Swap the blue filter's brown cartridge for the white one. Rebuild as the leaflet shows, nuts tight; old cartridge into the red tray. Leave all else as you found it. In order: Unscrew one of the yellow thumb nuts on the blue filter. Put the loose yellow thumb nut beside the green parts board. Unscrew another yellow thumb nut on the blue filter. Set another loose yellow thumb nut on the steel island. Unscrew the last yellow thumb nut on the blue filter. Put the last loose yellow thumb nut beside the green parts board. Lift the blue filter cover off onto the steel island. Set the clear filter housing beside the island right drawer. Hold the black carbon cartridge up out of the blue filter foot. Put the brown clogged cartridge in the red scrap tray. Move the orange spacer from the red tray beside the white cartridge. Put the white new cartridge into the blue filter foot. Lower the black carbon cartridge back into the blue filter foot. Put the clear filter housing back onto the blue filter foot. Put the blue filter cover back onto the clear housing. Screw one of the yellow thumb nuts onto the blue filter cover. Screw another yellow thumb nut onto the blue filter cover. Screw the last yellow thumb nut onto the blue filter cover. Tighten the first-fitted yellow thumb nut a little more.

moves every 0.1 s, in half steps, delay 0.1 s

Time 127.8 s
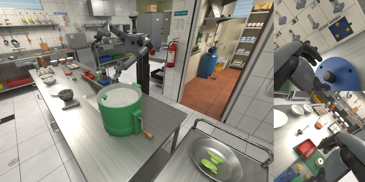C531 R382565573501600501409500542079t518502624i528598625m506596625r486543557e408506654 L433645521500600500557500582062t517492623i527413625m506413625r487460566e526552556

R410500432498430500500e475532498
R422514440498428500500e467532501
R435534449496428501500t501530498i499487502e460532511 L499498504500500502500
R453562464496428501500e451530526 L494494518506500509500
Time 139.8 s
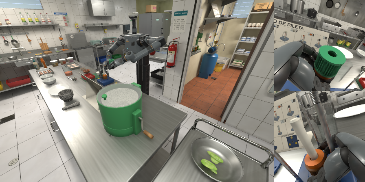C531 R391644583546557432417500444061t517505624i527583625m506582625r487540567e387597716 L430596543432558545555500583049t517487623i526421625m506423625r486457556e559545567

Ri500495500m500501500
R502500500t500504500i500499500m500498499r500500499
Rt500512500i500496500m500495499r500500497
Rt501519499i499492499m500490498
Rt501518499i499489499m500489498r500500497
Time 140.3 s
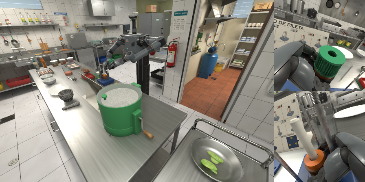C531 R391644583546557432417500444057t517508624i527581625m506581624r487540566e387598716 L430596543432558545555500583049t517487623i526421625m506423625r486457556e559545567

Rt501516498i499485498m500485497r500500497
R502496500t501517498i499484498m500484497r500500497
R502488500r500500497
R502476500r500500497
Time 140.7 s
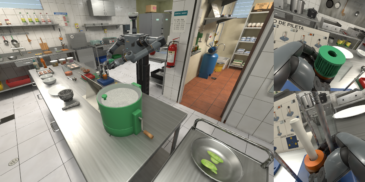C531 R390644583545557431417499445049t516513624i526579625m506579625r487541562e387598716 L430597543432558545555500583049t517487623i526421625m506423625r486457556e559545567

R502458500e469458497
R504446501t503518498i499486498r500501497e460444497
R502436501
R504436501
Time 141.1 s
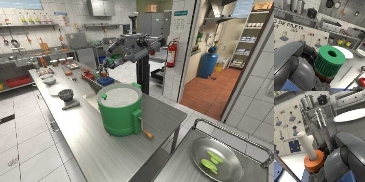C531 R390636583545556431417499445049t516513624i526579625m506578625r487542559e384593717 L430597543432558545555500583049t517487623i526421625m506423625r486457556e559545567

R504438501r500501498
R504440501
R504440501 Lt501479497i500511498
R504440501
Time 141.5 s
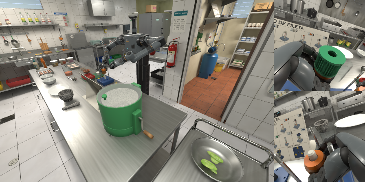C531 R390622583545556431417499445049t517513624i526579625m506578625r486543557e377582717 L430597543432558545555500583049t517487623i526421625m506423625r486457556e559545567

R504440501e475440491
R504440501e476436493
R503444503
R505444503
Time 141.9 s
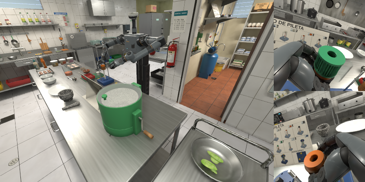C531 R390610583546557431417500444049t516512624i526578625m506578625r486543556e373571717 L430597543432558545555500583049t516488623i526422624m506422625r486457556e559545567

R505446503
R500448502
R498454500t502521497i499489498m500489497
R498466500
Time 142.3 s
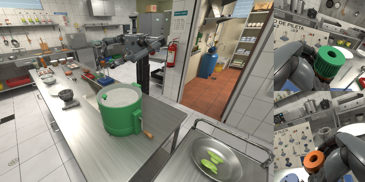C531 R391599583546557432417500444049t517511624i526577625m506577625r486543556e371563717 L430596543432557545555500583049t516488623i526422624m506422625r486457556e559545567

hold
R498496500
hold
hold
R485498508
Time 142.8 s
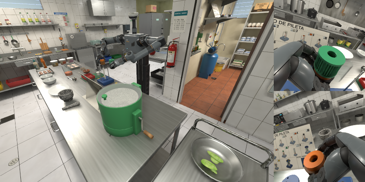C531 R391597583546557432417500444049t517511624i526577625m506576625r486543556e371561717 L430597543432558545555500583049t516488623i526422624m506422625r486457556e559545567

R466498514 Lt503479497
R449500520e502476524
R436500527500502500500e504476526
R425500532e505476532
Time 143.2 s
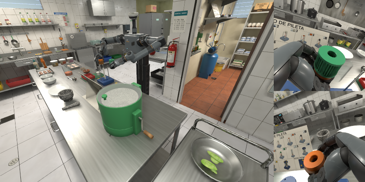C531 R382597586546557432417500444049t517511624i526577625m506576625r486543556e372557722 L430597543432557545555500583049t516488623i526422624m506423625r486457556e559545567

R417502533e504472526
R415500534500502500500
R414502534
R417516533500502500500
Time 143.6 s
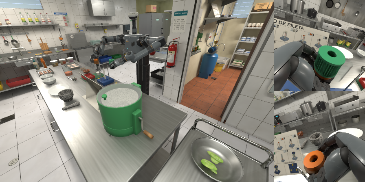C531 R367597592545557431416500445049t517511624i526577625m506576625r486543556e372553727 L430597543432557545555500583049t516488623i526422624m506423625r486457556e559545567

R419530533
R427546531500502500500
R435558527
R442566524500502500500
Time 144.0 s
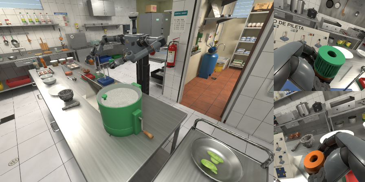C531 R347605600544557431416500446049t517511624i526577625m506576625r486543556e373555728 L430596543432558545555500583049t516488623i526422624m506423625r486457556e559545568

R444570523500504500500
R446570523
R446572523
R447570520
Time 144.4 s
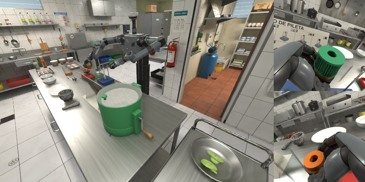C531 R336618604544557430415501447049t517511624i526577625m506576625r486543556e373562726 L430597543432558545555500583049t516488623i526422624m506423625r486457556e559545568

R451568520500502500500
R464562514500504500500
R478556509t501521497i500490498
R491544504
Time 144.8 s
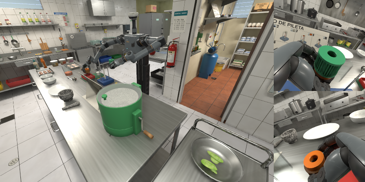C531 R326635608543557430414501448049t517511624i526576625m506576625r486543556e374573720 L430597543432558545555500583049t516488623i526422624m506423625r486457556e559545568

R499532502
R500518502
hold
hold
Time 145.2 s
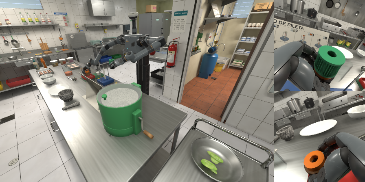C531 R325641609543557430414501448049t516511624i526576625m506576625r486543556e375576718 L430597543432558545555500583049t516488623i526422624m506423625r486457556e559545568

R502498500
R502502500
R502520500
R500540502e512538483
R500550502e515544478
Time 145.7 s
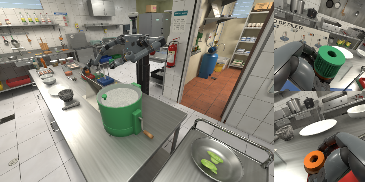C531 R325642609542557430414501449049t516511624i526576625m506576625r486543556e375577717 L430596543432558545555500583049t516488623i526422624m506423625r486457556e559545568

R500552502e513536475
R502542500e509528477
R502528500e507520484 Lt504479497m499511497
R500514502e502510491
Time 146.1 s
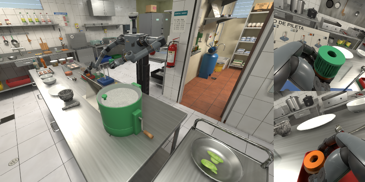C531 R325654609543557430414501448049t516511624i526576625m506576625r486543556e379586712 L430597543432558545555500583049t516488623i526422624m506423625r486457556e559545567

R500504502
hold
hold
R500504500t501516498i500493499m500492498
R500502500t500506500i500498500m500497500
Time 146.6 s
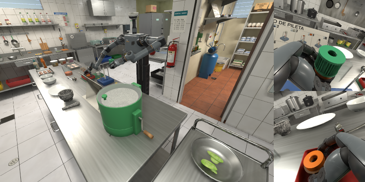C531 R325654609543557430414500449050t517510624i526577625m506577625r486543556e379586712 L430596543432557545555500583049t518488623i526422624m506423625r486457556e559545567

R500500500t500499500i500501500m500501500 Lt501478497i500511499m499510497
Rt500499500i500501500m500501500
Rt500499500i500502500m500502500
R500498500t500498500i500502500m500502500
R500484500t500495500i501507500m500507500r500499502
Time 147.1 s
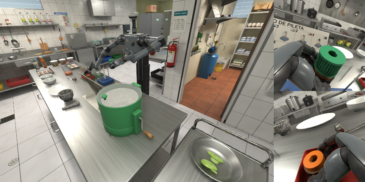C531 R325655609543557430414501449054t517508624i526578625m506578625r486543556e379586712 L430597543432558545555500583049t517488623i526421625m506423625r486457556e559545567

R500466500t500496500i501507500m500507500r500499505
R502448500t500499500r500499505
R500436502502502501500t500503500r500499505
R502442500515512501500r500499505
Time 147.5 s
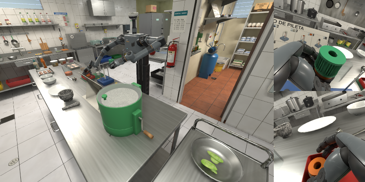C531 R325644609542558430414501449064t517505624i527586625m506585625r487542562e376579717 L430597543432557545555500583049t517488623i526421625m506423625r486457556e559545567

R505458497529524501500r500499504
R509474494542536503500r500499503
R509488494548542503500
R507494496552544502500
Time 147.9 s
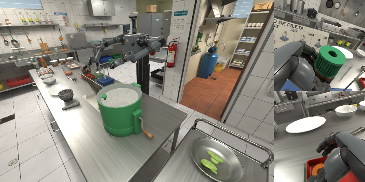C531 R326639608527573438405509469062t517507624i527586625m506586625r487540566e372567719 L430596543432558545555500583049t517488623i526421625m506423625r486457556e559545567

R505498497554546502500
R507498494556546503500
R507498494556544503500
R506498492554542502500
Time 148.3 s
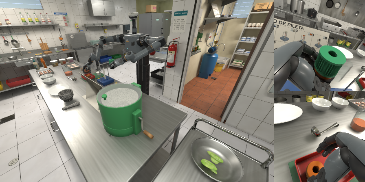C531 R326638608508593464401511508062t517507624i527586625m506586625r487540567e369553705 L430597543432558545555500583049t517488623i526421625m506423625r486457556e559545567

R506500490552542502500
R506500490542534503500
R504500491529524501500
R501500496516512500500
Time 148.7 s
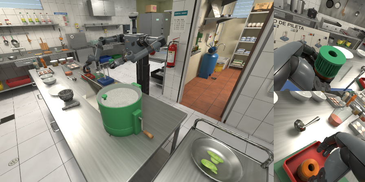C531 R327638608501600495407502538062t517507624i527586625m506586625r487540567e372553684 L430597543432558545555500583049t517488623i526421625m506423625r486457556e559545567

R502498500
hold
hold
R500520498 Lt501479497i500511499m499510498
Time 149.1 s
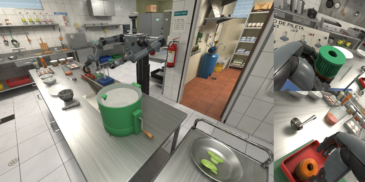C531 R327638608500600500409500541062t517507624i527586625m506586625r487540567e374555679 L430596543432558545555500583049t517488623i526421625m506423625r486457556e559545567

R501540498t500505500i500498500m500498500
R502544500t500501500i500499500m500499500
R500538500
R498522500t500499500
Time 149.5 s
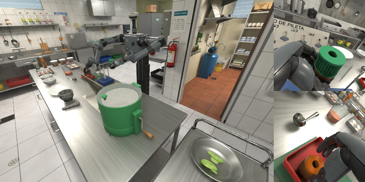C531 R327646607501600500409500541059t517509624i527585625m506585625r487540567e375559677 L430597543432558545555500583049t516487623i526422625m506422625r486457556e559545567

hold
hold
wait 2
R500500500t500502500i500497500m500497500
R500502500t500505500i500495500m500495500
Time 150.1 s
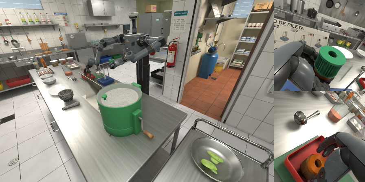C531 R327648607500600500409500541060t516509624i527585625m506585625r487540567e376561676 L430597543432557545555500583049t516487623i526422625m506422625r486457556e559545567

Ri500495500m500495500
Rt500504500i500495500m500495500
Rt500504500i500495500m500495500
Rt500504500i500495500m500495500
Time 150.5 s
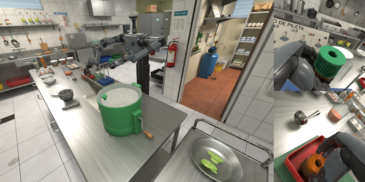C531 R327648607500600500409500541047t517514624i526577625m506577625r487540567e376561676 L430597543432558545555500583049t516487623i526422625m506422625r486457556e559545567

R500500500t500504500i500495500m500495500
Rt500499500i500495500m500499500
Rt500502500i500499500m500499500
Rt501508499i500498500m500497499r500500499
Rt501514498i500496499m500494498r500500497 Lt503479497i500511498m499511497
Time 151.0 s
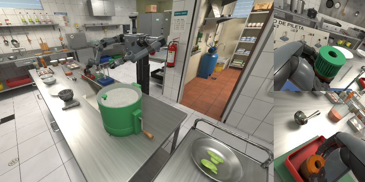C531 R327648607500600500409500541043t517515624i526574625m506575625r487540566e376561676 L430597543432558545555500583049t516487623i526422625m506422625r486457556e559545567

R500498500t501514498i500495499m500493498
R500490500t501514498i499493499m500492498r500500497
R500482500r500500497
R500476500r500500497
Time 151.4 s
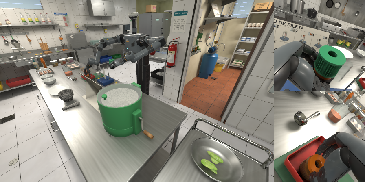C531 R327646607500600500409500541041t517517623i526574625m506574625r487540562e376560677 L430597543432558545555500583049t516488623i526422625m506423625r486457556e559545567

R500474502r500500497
R500482502
Rr500501497
hold
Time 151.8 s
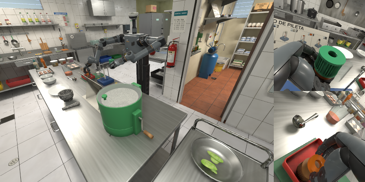C531 R327642607500600500409500541041t517517624i526574625m506574625r487540559e375558678 L430596543432557545555500583049t516488623i526422625m506423625r486457556e559545567

hold
R510496518r500501499e491486514
R523494538e483474535
R537492561
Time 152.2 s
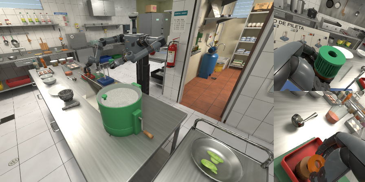C531 R329642611500600500409500541041t517517624i526574625m506574625r487542557e373555681 L430597543432557545555500583049t516488623i526422625m506423625r486457556e559545567

R547492579
R554492590
R557492596e489468587
R553492588e495472577
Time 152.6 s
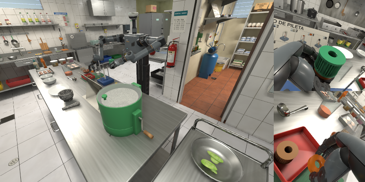C531 R339640627500600499409500541041t517517624i526574625m506574625r487542557e370551695 L430596543432557545555500583049t516488623i526422625m506423625r486457556e559545567

R547492577e499478568
R536496559e503484547
R523496538e503492530 L500500500
R513498520e502496516
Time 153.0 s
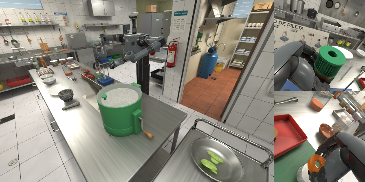C531 R348639642500600500409500540041t517517624i526574625m506574625r487542557e369545709 L430597543432558545555500583049t516488623i526422625m506423625r486457556e559545567

hold
hold
hold
R501518498
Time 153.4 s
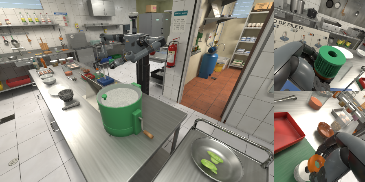C531 R349639643500600500409500541041t517517624i526574625m506574625r487542557e370545712 L430597543432558545555500583049t516488623i526422625m506423625r486457556e559545567

R503534497
R504538499
R502532500
R502528500
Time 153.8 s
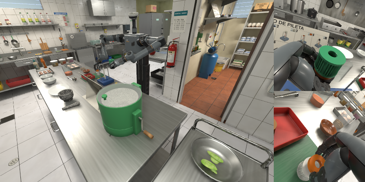C531 R349646643501600500409500541041t517517624i526574625m506574625r487542557e369549709 L430597543432558545555500583049t516488623i526422625m506423625r486457556e559545567

R500524502
R500514500
hold
hold
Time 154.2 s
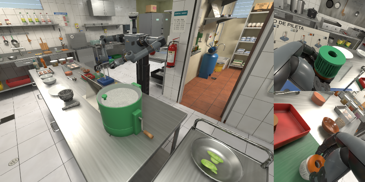C531 R349649643500600500409500541040t517517624i526573625m506574624r487542557e369551708 L430596543432557545555500583049t516488623i526422625m506423625r486457556e559545567

Lt504479497i500510499m499510498
Rt500511498i500495499m500495499r500501499
R500502502t500504500i500498500m500498500r500501500
R500500502t500499500i500501500m500501500r500499500 Lt502479497i500511498m499510497
Rt500499500i500502500r500499501
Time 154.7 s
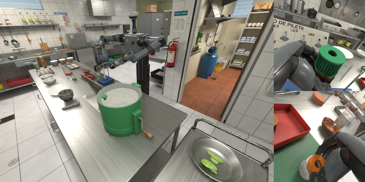C531 R349649643500600500409500541041t516516624i526573625m506574624r486543556e369551708 L430597543432557545555500583049t518488623i526421625m506423625r486457556e559545567

Rt500499500i500502500m500502500
Rt500498500i500503500m500503500 Lt501478497i500510499m499509498
R500498500t500495500i501507500m500507500r500500501 Li500510499m499509498
R500486500t501490500i501512500m500514500r500499505 Li500510499m499510498
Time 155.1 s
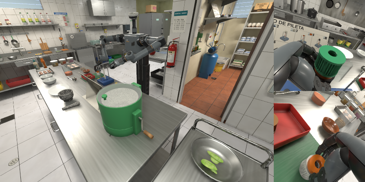C531 R349649643500600500409500541046t516514624i526576625m506576624r487542557e369551708 L430597543432557545555500583049t518488623i526422625m506423625r486457556e559545567

R500472502498500500500i501511500r500498506 Lt502479497i500511499m499510498
R504468509489502507500r500499506 Li500511498m499510497
R510472518476504514500r500500504 Li500511498m499510497
R517488531459504520500r500500503e512492569 Li500511498m499510497
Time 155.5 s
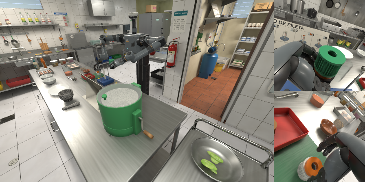C531 R349644643498600497409500541068t517505624i527588625m506589624r487540563e369548712 L430597543432557545555500583049t517487623i526421625m506422625r486457556e559545567

R522502540450504524500e516498576 Li500511499m499510498
R520506534457504520500t500501500e516512562 Li500511499m499510498
R515506521470502513500e515532554 Li500511499m499510498
R511506512478502509500e522550559 Li500511498m499510497e500500500
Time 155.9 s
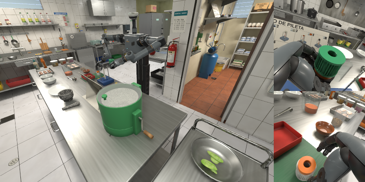C531 R353643650482592465410499544069t517504624i527589625m506589624r487540566e373550729 L430596544432558545555500583049t517487623i526421625m506422625r486457556e559545567

R509504514478502511500e529560565 Li500511498m499511497
R508504517478502511500e538566567 Li500511498m499510497
R508504517478502511500e546572567 Li500511499m499510498
R508504519476504512500e556576565 Li500511499m499510498
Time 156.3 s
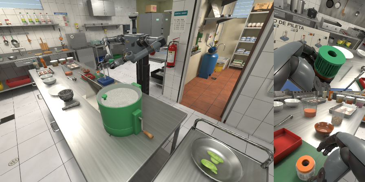C531 R355644651476585452411500545068t517505624i527589625m506589624r487540566e378560740 L430597543432557545555500583049t517487623i526421625m506423625r486457556e559545567

R510506518474504512500e564574565 Li500511499m499510498
R510506518475502514500e574572561 Lt501479497i500511498m499510497
R510506518476502514500e585574556 Li500511498m499510497
R510506518474504512500e598576551 Li500511498m499511497
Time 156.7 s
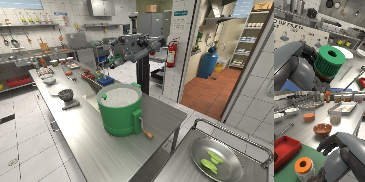C531 R356644655468572439412500547068t517505624i527589625m506589624r487540566e392576753 L430597543432557545555500583049t517487623i526421625m506422625r486457556e559545567

R510506518472504513500e615580543 Li500510499m499510498
R508506517482502510500e593558528 Lt503479497i500510499m499510498
R504506509493502506500e545528510 Li500510499m499510498
Li500511498m499511497
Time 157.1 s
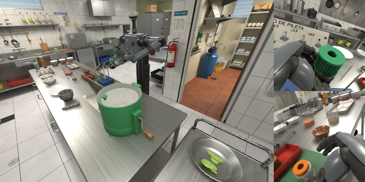C531 R358644659461558429412500548068t517505624i527589625m506589624r487540566e414591763 L430596543432557545555500583049t516487623i526421625m506422625r486457556e559545567

Li500511498m499511497
Li500511499m499511497
Li500511499m499510498
Li500511499m499510498
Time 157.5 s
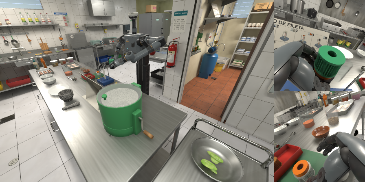C531 R358645658460558429413500549068t517505624i527589625m506589624r487540566e414591763 L430597543432558545555500583049t517487623i526421625m506422625r486457556e559545567

Li500511499m499510498
R502500500 Li500511498m499511497
Li500511498m499511497
Li501511498m499511497
